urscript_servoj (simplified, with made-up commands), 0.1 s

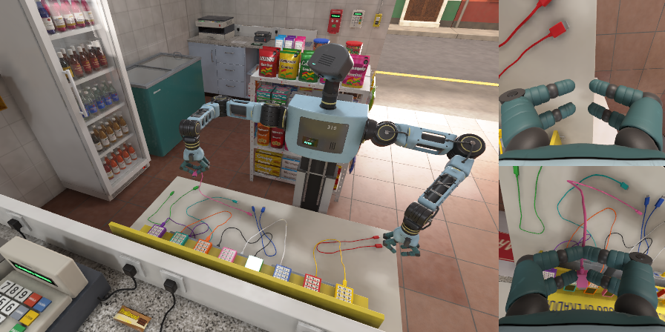R joints 108 105 -102 112 90 -93 -100, 350 -486 270, 7 4 -100, -31 95 2, 0, tips 19 -4 108, 19 7 108, -19 13 107, -19 -13 107. L joints 36 95 -69 123 73 -60 -59, 314 388 96, 0 0 -100, 5 100 0, 16, tips 19 16 109, 19 -16 109, -19 -16 109, -19 16 109. Torso joints 784. Base. Camera 1124 64 1013, -74 -29 -61, -36 93 0
right: servoj([1.8900, 1.8292, -1.7770, 1.9597, 1.5693, -1.6206, -1.7476])
right: rq_move(255)
right: set_thumb([0.019, -0.004, 0.108])
right: set_index([0.019, 0.007, 0.108])
right: set_middle([-0.019, 0.013, 0.107])
right: set_ring([-0.019, -0.013, 0.107])
left: servoj([0.6226, 1.6501, -1.2094, 2.1482, 1.2823, -1.0450, -1.0273])
left: rq_move(219)
left: set_thumb([0.019, 0.016, 0.109])
left: set_index([0.019, -0.016, 0.109])
left: set_middle([-0.019, -0.016, 0.109])
left: set_ring([-0.019, 0.016, 0.109])
set_torso([0.784])
set_base([0.000, 0.000, 0.0000])

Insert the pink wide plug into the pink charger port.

right: servoj([1.7371, 1.6246, -1.9582, 1.8391, 1.5007, -1.3150, -1.5193])
right: set_thumb([0.019, 0.010, 0.094])
right: set_index([0.019, -0.015, 0.084])
right: set_middle([-0.019, -0.009, 0.086])
right: set_ring([-0.019, 0.009, 0.085])
left: servoj([0.6227, 1.6489, -1.2094, 2.1465, 1.2828, -1.0457, -1.0283])
left: set_ring([-0.019, 0.017, 0.109])
